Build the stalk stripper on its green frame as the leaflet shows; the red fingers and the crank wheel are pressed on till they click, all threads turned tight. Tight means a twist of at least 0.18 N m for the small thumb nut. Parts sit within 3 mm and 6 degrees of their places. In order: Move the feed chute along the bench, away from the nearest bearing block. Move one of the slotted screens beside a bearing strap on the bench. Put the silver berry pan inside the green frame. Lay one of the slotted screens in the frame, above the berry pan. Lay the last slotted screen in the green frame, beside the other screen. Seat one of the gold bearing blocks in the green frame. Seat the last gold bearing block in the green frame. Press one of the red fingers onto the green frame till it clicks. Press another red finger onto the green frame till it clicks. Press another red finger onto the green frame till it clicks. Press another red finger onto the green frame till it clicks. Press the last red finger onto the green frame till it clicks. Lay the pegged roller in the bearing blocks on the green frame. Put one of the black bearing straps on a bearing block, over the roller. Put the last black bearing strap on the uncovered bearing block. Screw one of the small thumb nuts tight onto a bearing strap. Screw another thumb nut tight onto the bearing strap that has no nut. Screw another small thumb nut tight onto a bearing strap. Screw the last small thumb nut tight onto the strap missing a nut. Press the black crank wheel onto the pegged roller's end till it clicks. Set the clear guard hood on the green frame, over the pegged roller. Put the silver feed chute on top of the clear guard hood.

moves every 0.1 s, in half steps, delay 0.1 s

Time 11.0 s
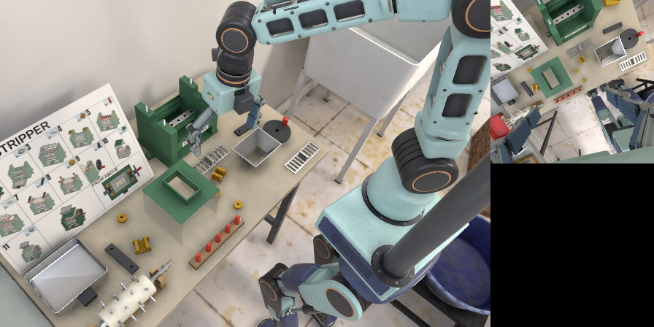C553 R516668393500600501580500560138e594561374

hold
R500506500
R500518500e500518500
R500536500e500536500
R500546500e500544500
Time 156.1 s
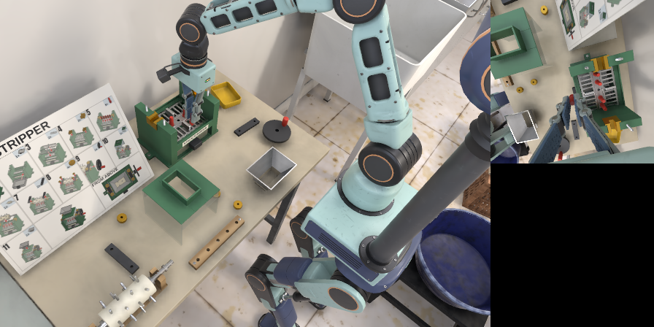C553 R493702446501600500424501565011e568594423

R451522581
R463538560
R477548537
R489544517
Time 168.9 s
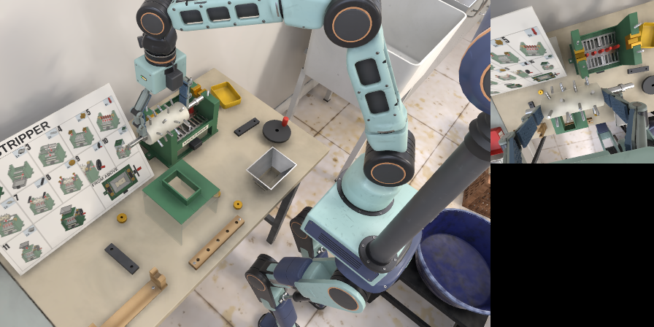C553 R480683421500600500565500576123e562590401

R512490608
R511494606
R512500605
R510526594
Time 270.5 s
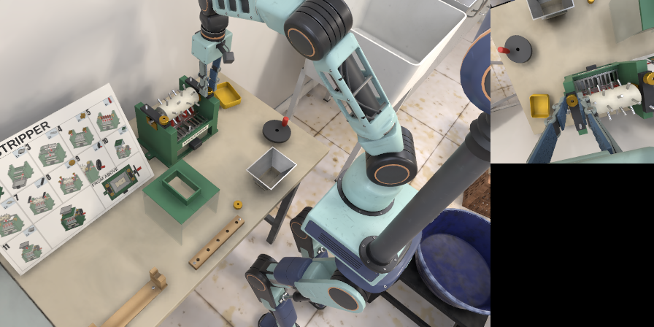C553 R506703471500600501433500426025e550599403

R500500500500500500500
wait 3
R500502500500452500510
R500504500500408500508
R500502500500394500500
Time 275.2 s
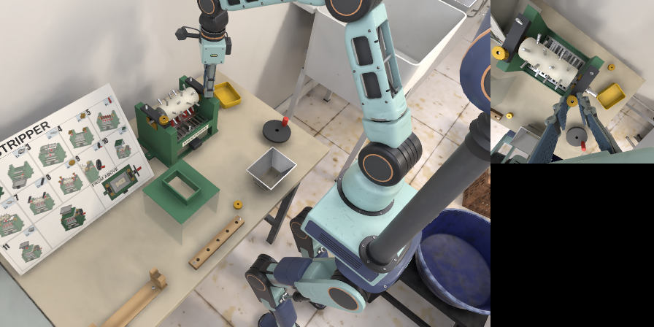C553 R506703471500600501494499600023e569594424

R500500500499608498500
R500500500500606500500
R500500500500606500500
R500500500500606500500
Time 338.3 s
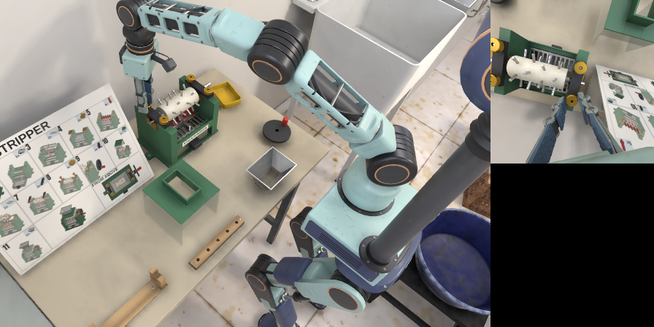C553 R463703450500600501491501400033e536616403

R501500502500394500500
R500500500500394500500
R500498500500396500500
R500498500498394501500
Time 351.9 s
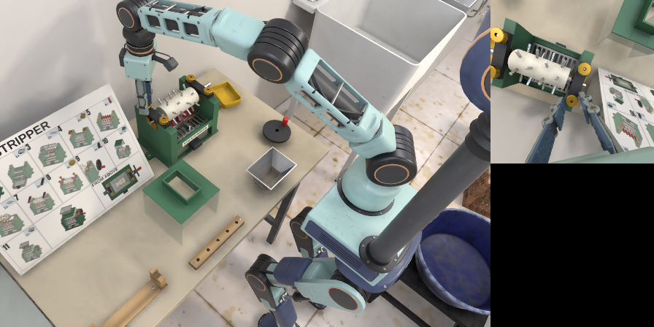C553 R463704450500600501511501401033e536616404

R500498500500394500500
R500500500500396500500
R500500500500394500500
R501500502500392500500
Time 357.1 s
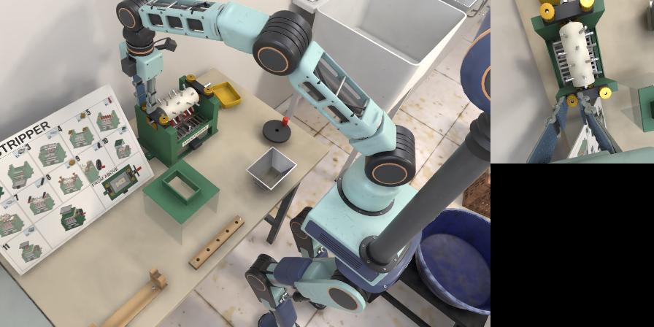C553 R463703450501600500562500421025e537615407

R498500501500578500500
R500500500500552500500
R500500500500500500500
hold
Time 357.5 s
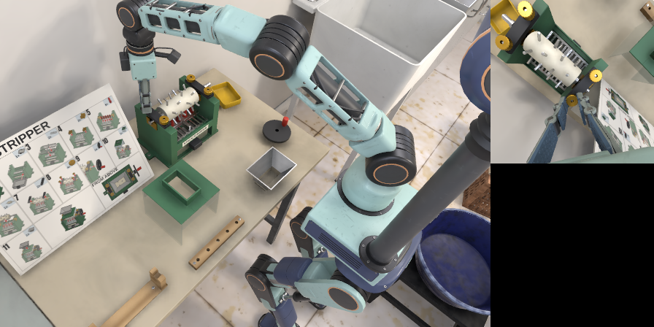C553 R463703450500600500531500405023e537615406

hold
hold
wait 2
R500500500500506500500
R500500500500514500500
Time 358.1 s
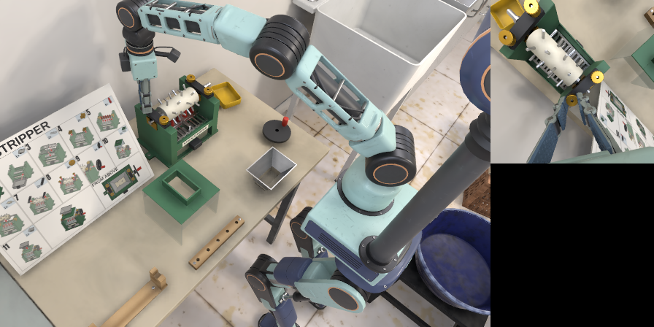C553 R463703450500600500534500406023e537615406

R500500500500518500500
R501500502500520500500
R501500502500518500500
R500500500499512498500
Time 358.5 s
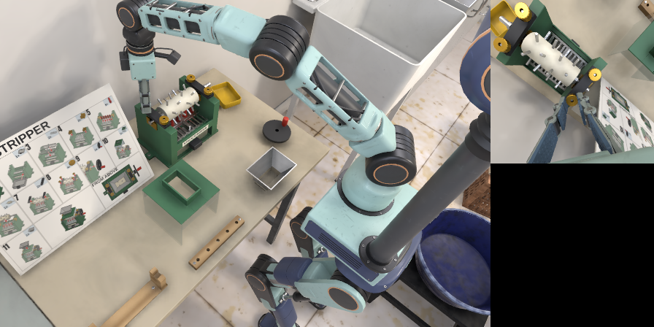C553 R463703450500600500523500403023e537615405

R500500500499510498500
R500500500500510500500
R500500500500508500500
R500500500500508500500
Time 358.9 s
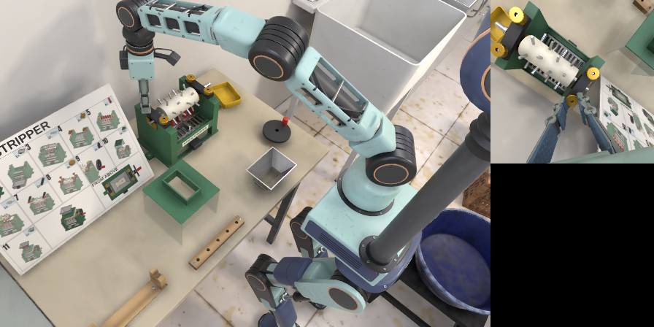C553 R463703450500600500518500402024e536616405

hold
hold
hold
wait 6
R500500500500502500510
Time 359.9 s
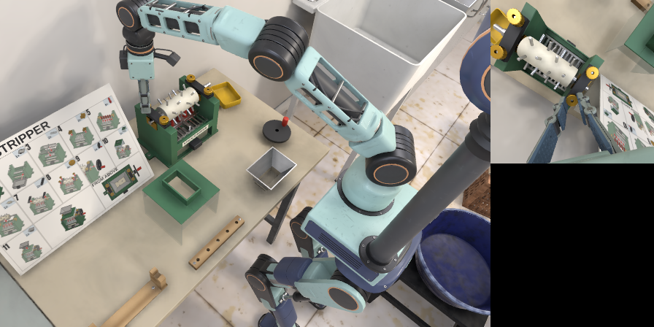C553 R463703450500600500516500401024e536616405

hold
hold
hold
R502486499
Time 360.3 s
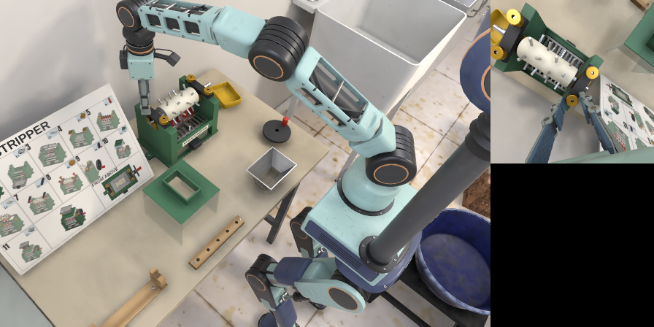C553 R463703450500600500515500401034e536616405

R503460501
R519440504503496498540
R548432511506492494540
R574442513506488491540
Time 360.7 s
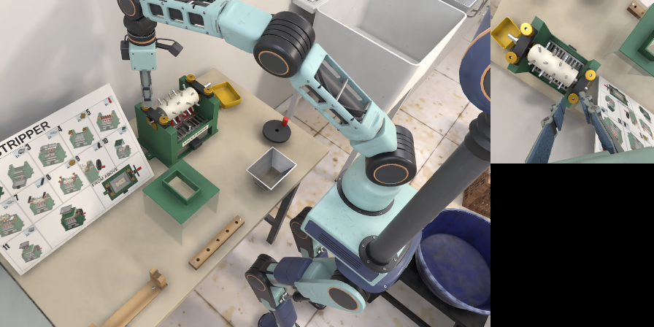C553 R468692451502600502518502402043e540610403

R592464518508482490540
R603484520509480489540
R605496521510480486540
R605504521509482484533
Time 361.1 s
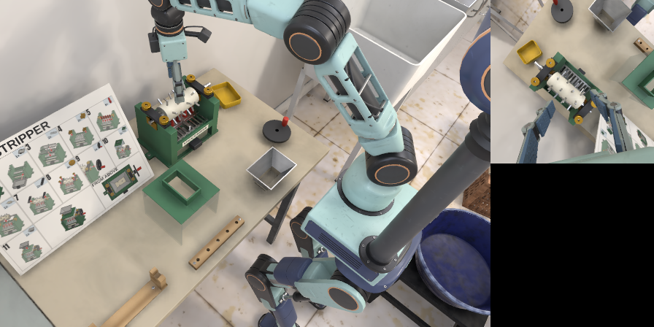C553 R487687454508599508530506405090e549599400

R605512521509482484500
R605518521509482484500
R603522520509482484500
R602530519508482483500
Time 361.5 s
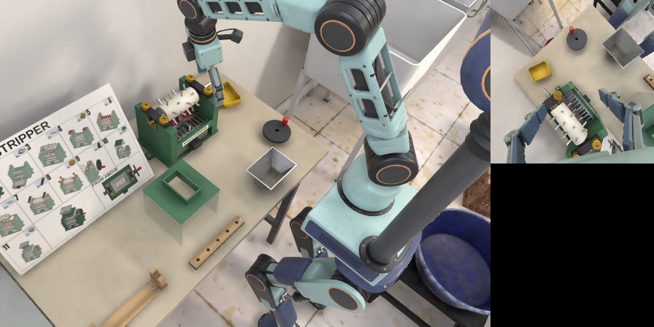C553 R510690459516597516543508410116e560590396

R599536518506482484500
R594542519507484486500
R594546519507484486500
R593548517506484484500
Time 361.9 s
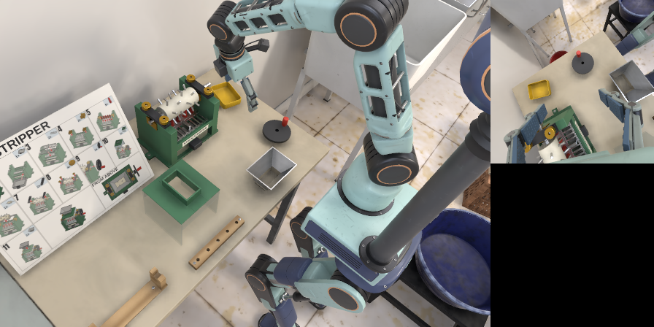C553 R531699463524594524556507417116e567586395

R594550519506486484500
R590552517504486485500
R590556517504486485500
R578556515504488488500
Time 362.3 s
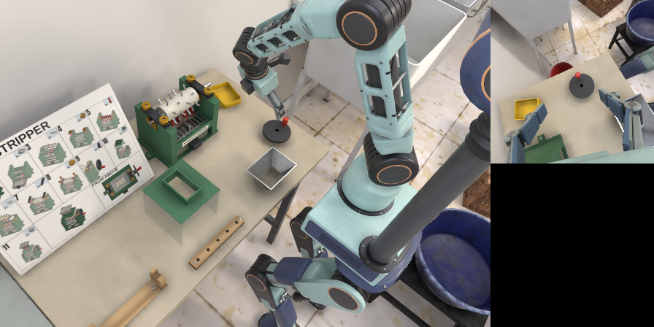C553 R552710466531590531566503425116e568586395

R560556510503490491500
R540550507502492492500
R521538503
R508526502502500499500
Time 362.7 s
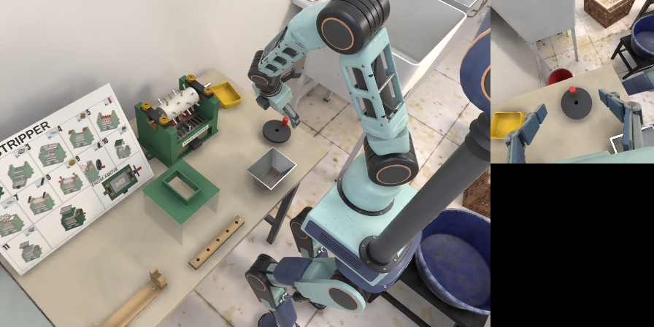C553 R563722468535587534571499430116e561590396

R503518501
R500510500
R499506498
hold
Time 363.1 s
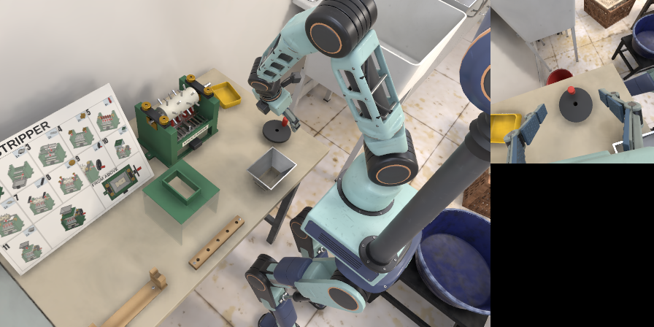C553 R564725469535587535571499429116e557593397

hold
hold
hold
R501522502
R502546503500502500500
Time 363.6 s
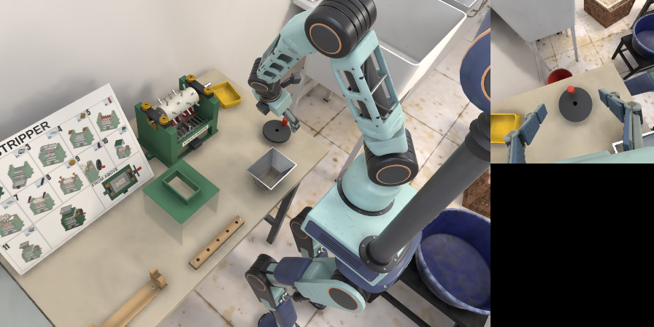C553 R564726468535587535571500430116e557593397

R502558503
R500558500
R502546499
R500532500
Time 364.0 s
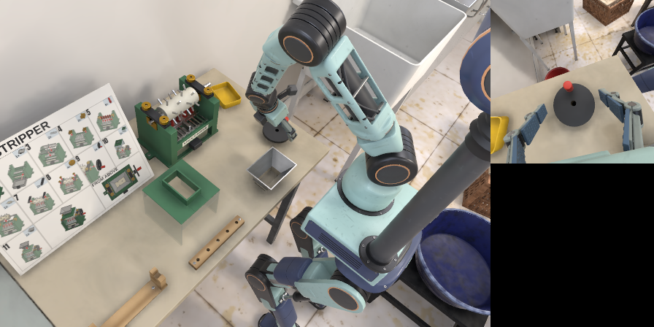C553 R564738469536587535570499429116e548601400

R500520500
R499512498
R499506498
R498504501
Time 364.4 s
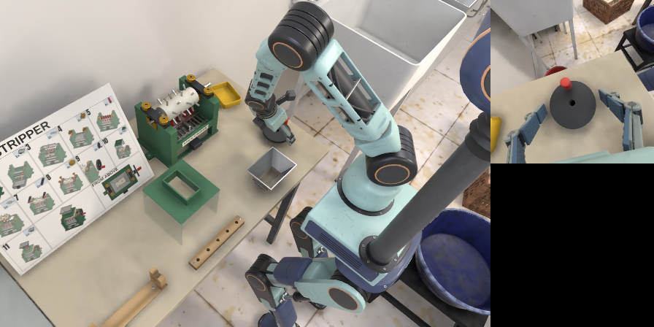C553 R564742469536587535570499429116e544605401

hold
hold
R502500499500502500460
R502500499500502500460
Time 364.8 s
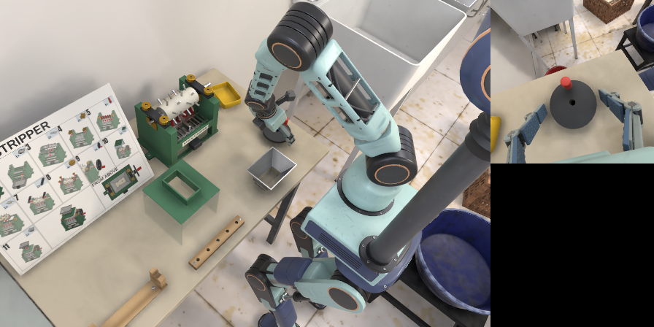C553 R564742469536587535570500429116e544605401

R500500500500500500460
R500500500500498500460
R500500500500500500460
R500500500500500500490
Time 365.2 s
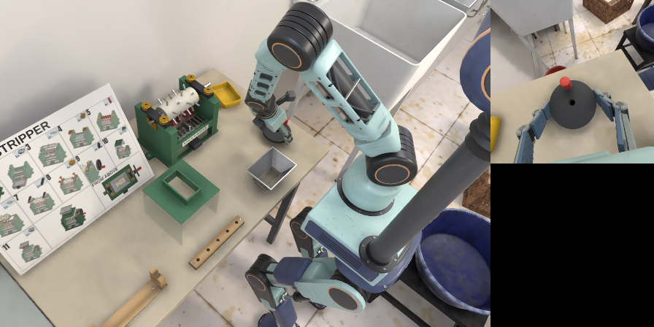C553 R564742469536587535570500429095e544605401

R500500500500500500490
R500500500500500500490
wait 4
R497472502498500501500
R491446504493500504500
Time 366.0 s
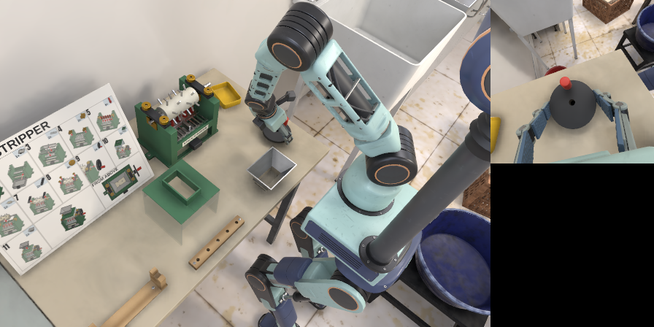C553 R564742469536587534570499429095e544605401

R478438510484500513500
R465444519476500521500
R458454523471498524500
R456464524472498526500
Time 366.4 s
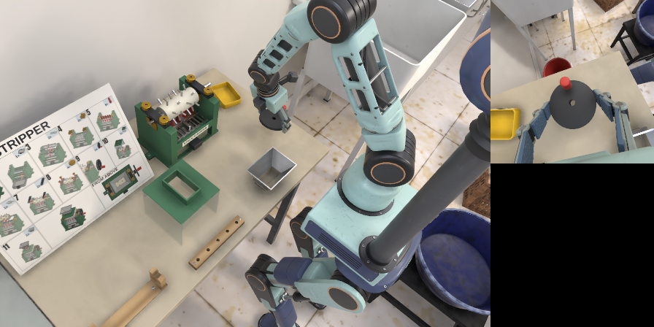C553 R558728472523595520571498429095e564591412

R455470523472498526500
R457472522470498527500
R457472522471500529500
R455472523471500529500
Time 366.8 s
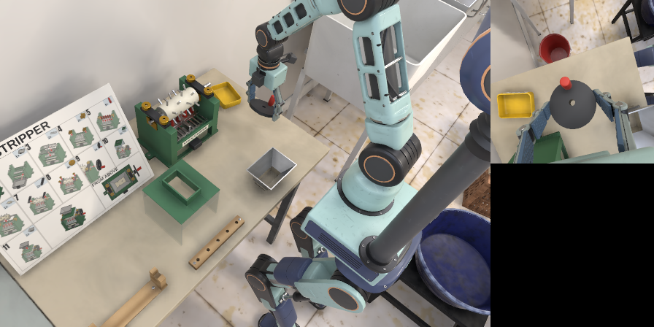C553 R550723476507600502572496431095e574590421

R454472521470498527500
R454472521470498527500
R455472523471500529500
R457472522473500528500
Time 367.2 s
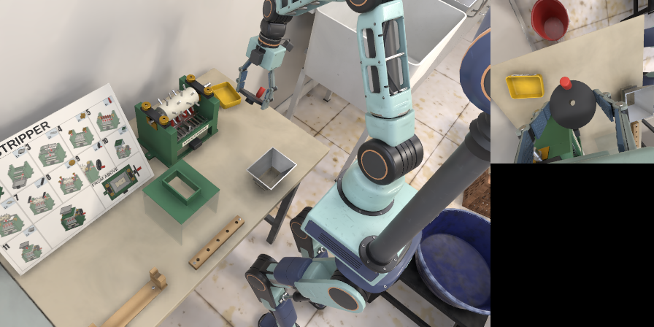C553 R540716481488597480573496432095e580593432

R457472522473498528500
R457472522471498529500
R457472522471500529500
R457472522473500528500
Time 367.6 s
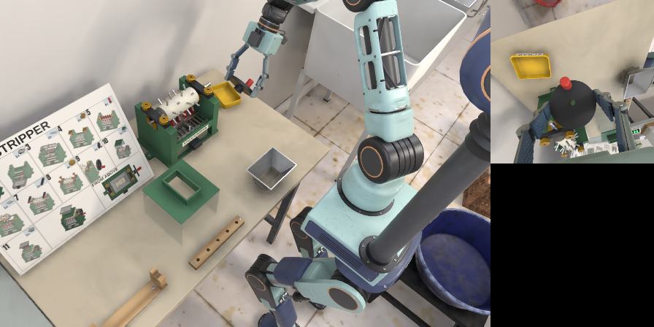C553 R529709486467585458575497434095e584604448

R458472521473500528500
R457472522473500528500
R458476523473500528500
R458486521473500528500
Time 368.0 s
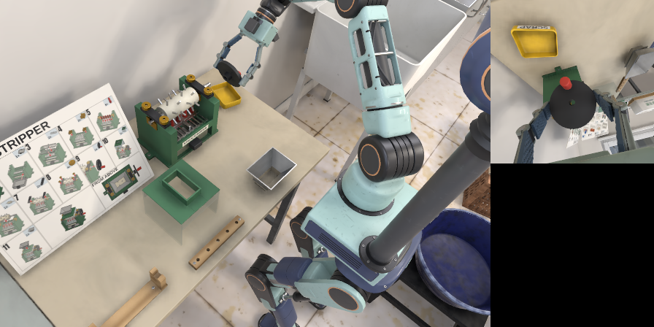C553 R521704491454569444576498435095e585613457

R466514518477502523500
R474538512482502517500
R486542507491500511500
R495534503
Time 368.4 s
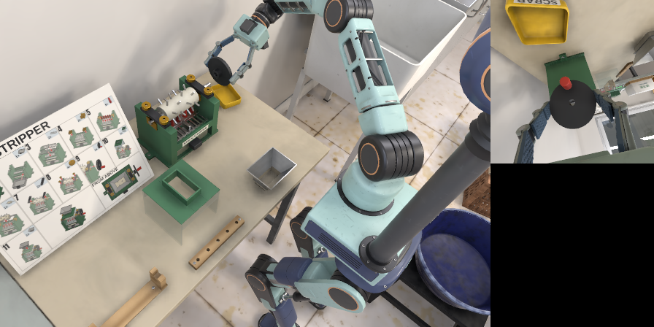C553 R514708494445552435576499435095e586631468

R500522500
R500514500500502500500
R500508500
R500504500
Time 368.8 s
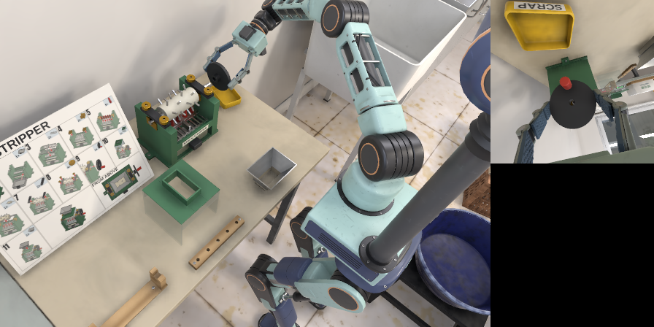C553 R514713494444550435576500435095e585636470

hold
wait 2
R501500497
R497500492502500499500
R496500491
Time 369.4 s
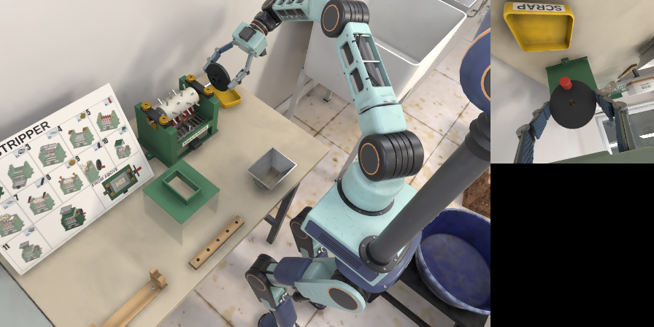C553 R514713494444551435576500434095e586636470

R495500489
R494500492
R492498491
R492498491
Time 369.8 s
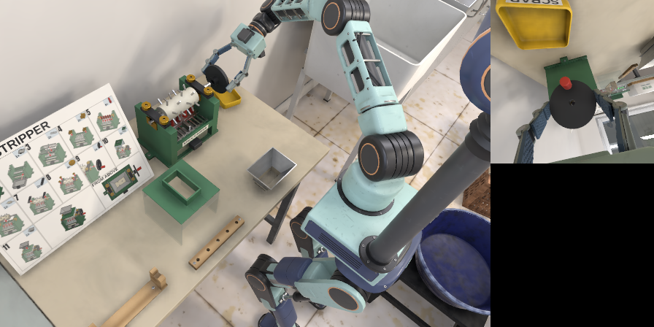C553 R513713492444551435576500435095e585634469

R493500490
R494500492
R493500493
R493498493
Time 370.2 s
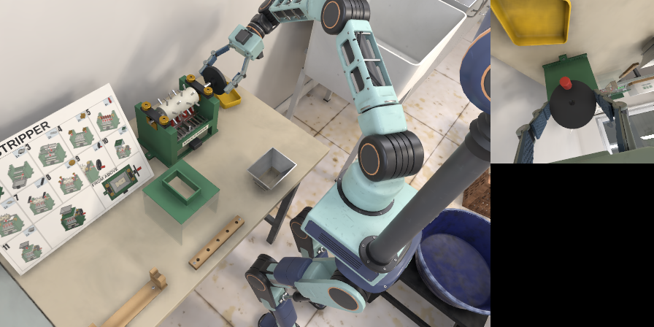C553 R511713490444551435576500435095e584633468

R492498491
R492500491
R493500490
R493500490
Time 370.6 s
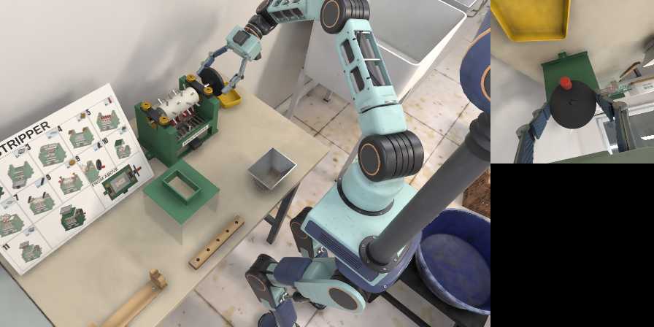C553 R509713488444551435576500435095e584632467

R492498491
R492498491
R493498490
R493498490
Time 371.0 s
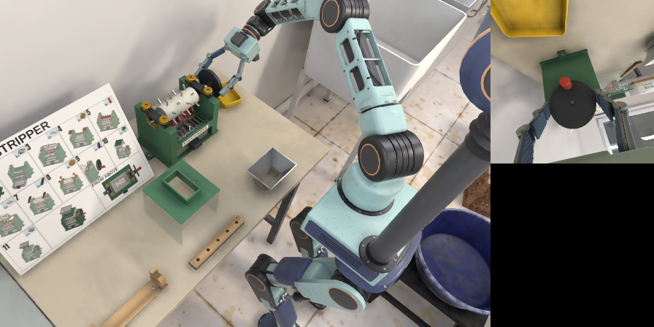C553 R508713486444552435576500435095e583631467

R493498493
R491498489
R489498488
R486498486
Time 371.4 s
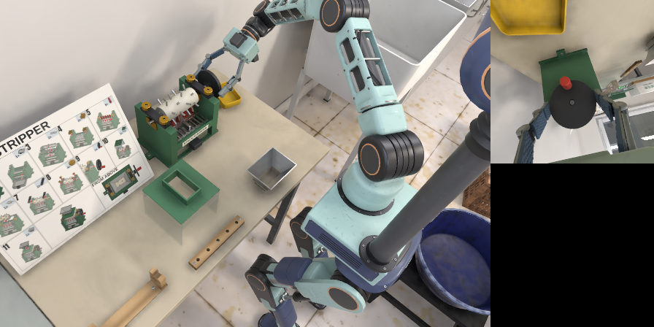C553 R507714485444552435576500435095e583630466

R486498486
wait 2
R495500496500500500500
R503500505
R506500506
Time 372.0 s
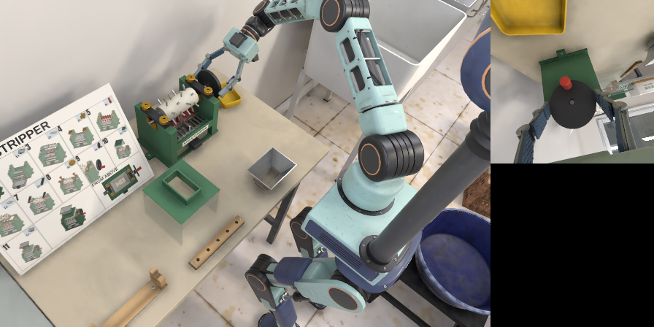C553 R507714485444552435576500435095e582630466

R506500506
hold
R502500503500500500513
hold
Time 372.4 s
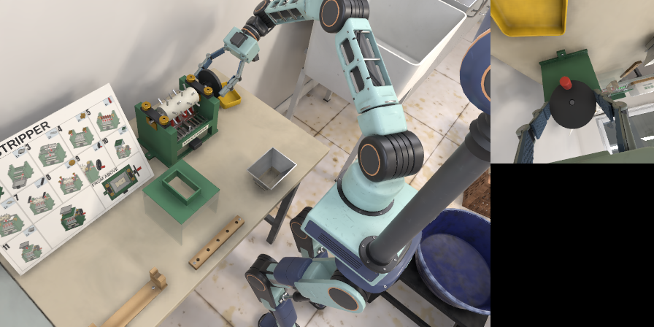C553 R508714486444552435576500435095e583630467

hold
hold
R501500502
R517492518
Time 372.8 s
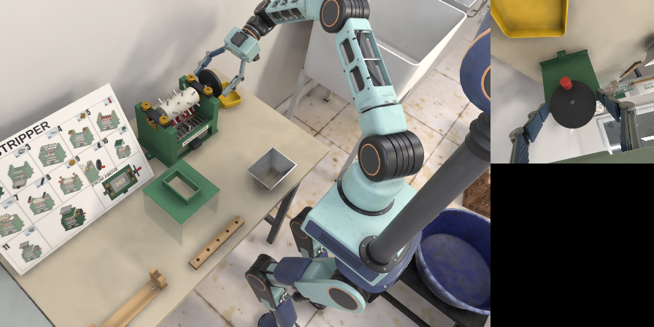C553 R508714486444552435576500435108e583631467

R532480537500500500460
R533452535503498501500
R524428518506496501500
R507418486514492503500
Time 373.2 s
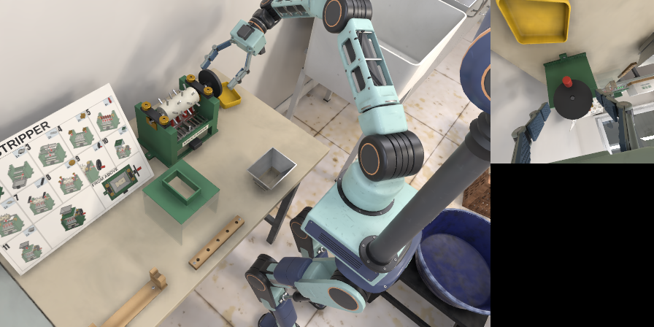C553 R513708492444552435576500435098e585630467

R494426456522488504500
R486456432529484504500
R484484426531482503500
R484498426529480504500
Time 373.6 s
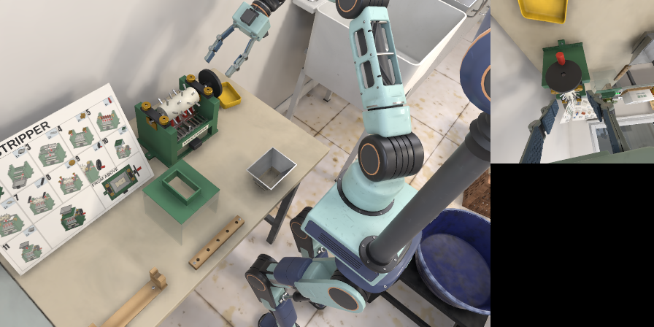C553 R513694484448561440581513442068e587612457

R486502428529478504500
R486502428531476503500
R484502426531476503500
R486502425530476502500
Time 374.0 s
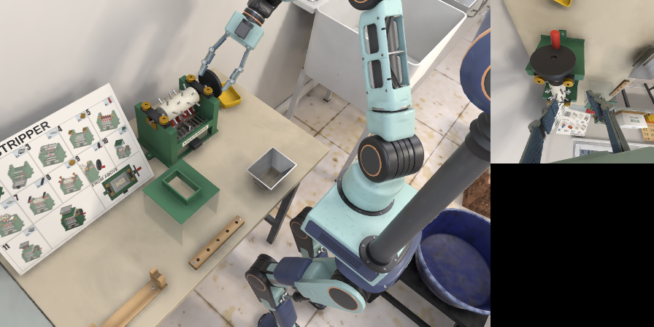C553 R509694466456574449589528464068e586596440

R487502427529476500500
R486502428526474499500
R484502426526474499500
R486502428526474499500
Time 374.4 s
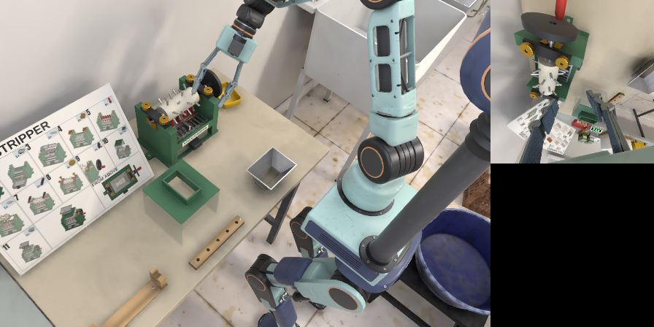C553 R507694452463582457593534485068e585590430

R486500425526472499500
R484500426525472498500
R484502426526472495500
R484502426523470494500
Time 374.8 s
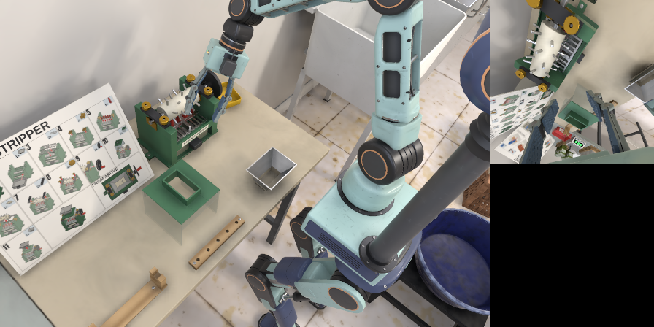C553 R503695436471590467593534511068e585584418

R486502425523470494500
R487502427523470494500
R484500426522470493500
R484502426519470492500
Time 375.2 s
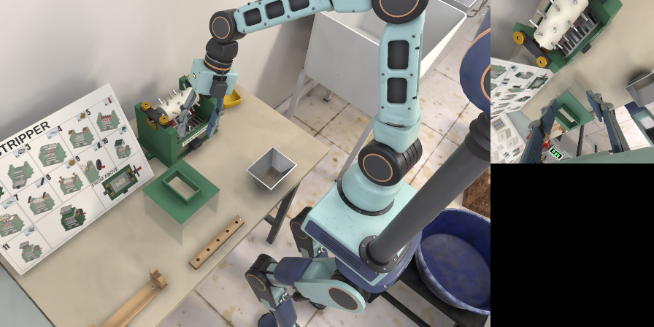C553 R500695420481596479589526538068e583582409

R484502426519468492500
R487502427519468492500
R487504427518470491500e470508484
R487506434515472490500
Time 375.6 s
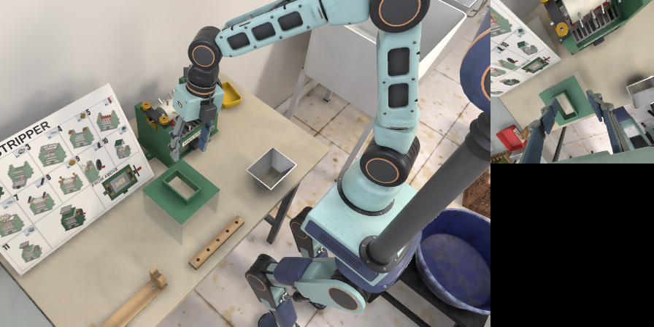C553 R496695404491599490578513561068e578582403

R488506446513476491500
R491508458510482493500
R496512472507488496500
R498512487501494497500
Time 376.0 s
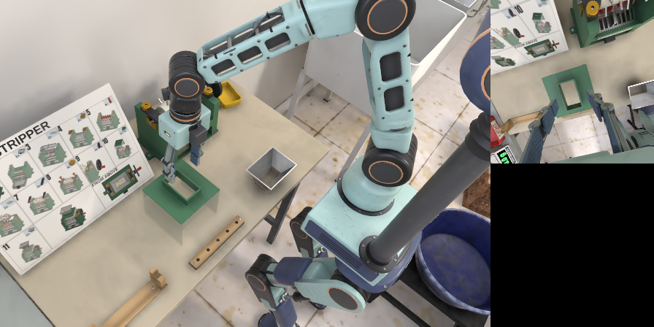C553 R493697391499600500566500576068e570585399

R498510494499498498500
R499508498
R500506500
hold
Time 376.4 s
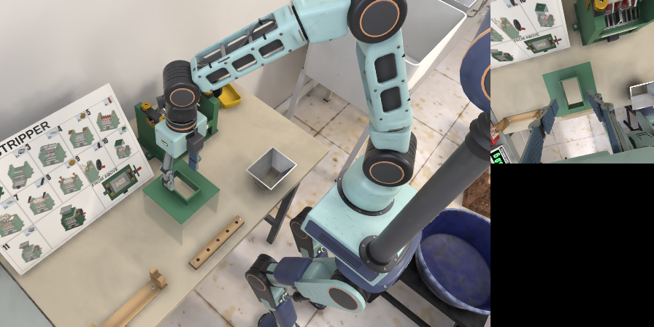C553 R493699390500600501564499577068e569586400

hold
hold
R500518500
R501538502
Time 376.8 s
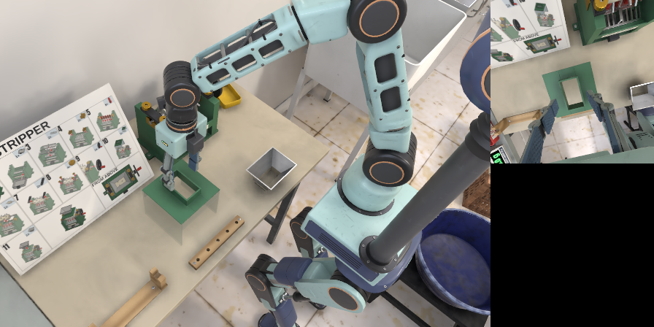C553 R493699390500600500564499577068e569586400

R499544503
R501540502501500502500
R500530500
R500520500
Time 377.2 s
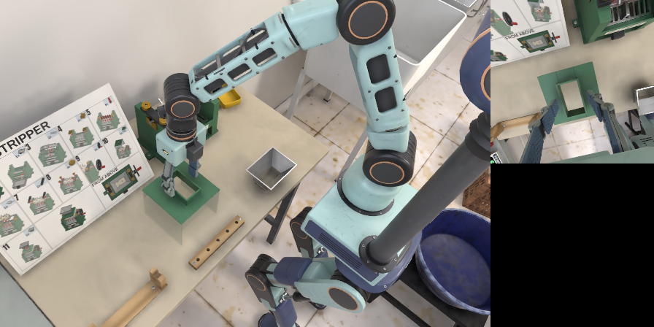C553 R493708390500600501564499577068e565588400

R500514500
R500508500
R500504500
R500502500
